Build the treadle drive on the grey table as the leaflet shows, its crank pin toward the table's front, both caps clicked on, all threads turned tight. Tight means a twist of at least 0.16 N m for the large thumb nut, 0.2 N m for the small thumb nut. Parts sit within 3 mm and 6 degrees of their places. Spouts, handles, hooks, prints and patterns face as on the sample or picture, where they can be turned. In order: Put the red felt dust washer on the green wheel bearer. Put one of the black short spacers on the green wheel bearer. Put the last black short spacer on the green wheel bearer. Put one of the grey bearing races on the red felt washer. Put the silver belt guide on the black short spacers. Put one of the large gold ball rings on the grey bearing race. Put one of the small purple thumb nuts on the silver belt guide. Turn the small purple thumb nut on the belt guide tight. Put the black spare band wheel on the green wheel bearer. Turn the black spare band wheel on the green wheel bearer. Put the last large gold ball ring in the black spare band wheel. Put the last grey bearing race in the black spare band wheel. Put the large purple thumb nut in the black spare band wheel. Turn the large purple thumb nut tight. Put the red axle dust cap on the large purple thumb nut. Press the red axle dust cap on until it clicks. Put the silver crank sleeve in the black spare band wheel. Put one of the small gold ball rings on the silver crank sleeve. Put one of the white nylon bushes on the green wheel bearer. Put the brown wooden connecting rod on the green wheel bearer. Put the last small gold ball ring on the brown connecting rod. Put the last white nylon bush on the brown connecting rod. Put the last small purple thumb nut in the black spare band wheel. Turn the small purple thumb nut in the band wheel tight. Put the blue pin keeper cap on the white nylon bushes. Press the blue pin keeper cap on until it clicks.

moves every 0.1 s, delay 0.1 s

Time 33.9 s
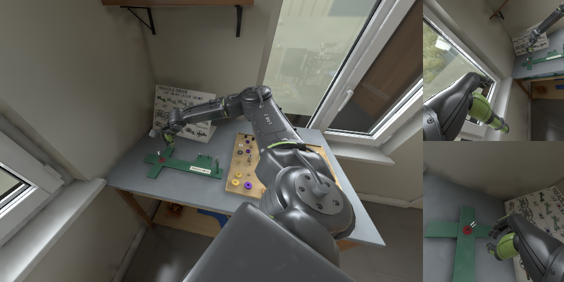C542 R451623382500600498433501574019t515531624i524565625m506565625r490540566l478539560e542552352 L420528210490596525535527410096t515512623i521394624m504394625r487393622l472396602e401545138 E452542

R551499516500512500500
R552500516500512500500
R551499516500512500500
R551500516500512499500
R551499516500512499500
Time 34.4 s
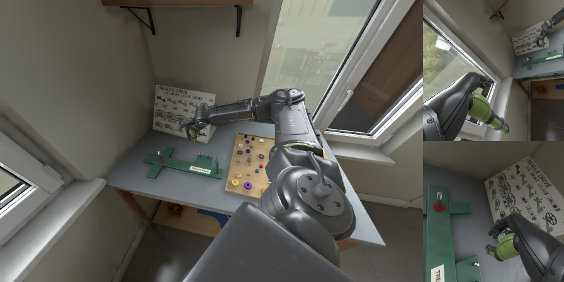C542 R476623390500600498450501586021t515529624i524565625m506565625r490540566l478540560e560552348 L420528210490596525535527410096t515512623i521394624m504394625r487393622l472396602e401545138 E452542

R551499516500512500500
R551499516500512500500
R551499516501512500500
R551500516501512499500
R551500516500512499500
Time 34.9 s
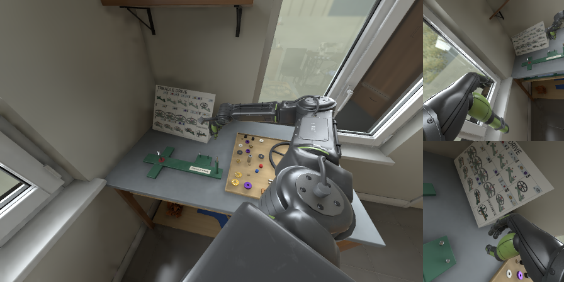C542 R504623400499600499471501596021t515529624i524565625m506565625r490540566l478540560e576555339 L420528210490596525535527410096t515512623i521394624m504394625r487393622l472396602e401545138 E452542

R550499517500512500500
R550499516500512500500
R550499516500513499500
R550499516501513499500
R548499515501512500500e509504490
